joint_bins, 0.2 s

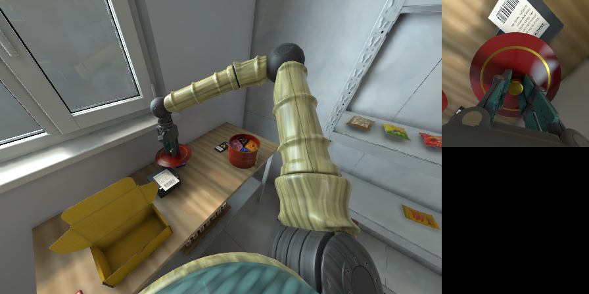R joints 127 41 47 107 -67 -68 -71, 726 -217 152, 0 0 -100, 85 53 1, 25. Torso joints 497. Base. Camera 118 -54 637, 62 -48 -62, -62 -79 0

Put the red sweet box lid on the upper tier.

138 148 121 137 123 122 118 32 128 128 128 128
